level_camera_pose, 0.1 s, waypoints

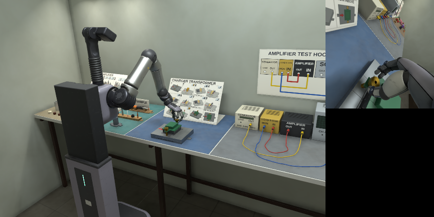R 52 680 1619, 0 100 0, 84 0 -55, 29, tips 13 18 105, 20 60 105, 5 60 105, -8 33 53. Base. Camera 766, -2 35 94, 100 6 0
R513670655500600500584500445029t500500500i500500500m500500500r500500500 B500500500

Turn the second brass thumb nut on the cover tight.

R512670655499600500598501522029r500500502
